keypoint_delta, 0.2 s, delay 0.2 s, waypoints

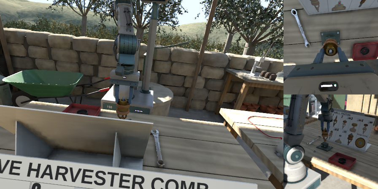R -49 271 562, 0 100 0, -100 0 5, 44. Base. Camera 442, 4 39 92, 99 -10 0

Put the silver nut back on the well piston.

R500470499500500502500500502 B500500500
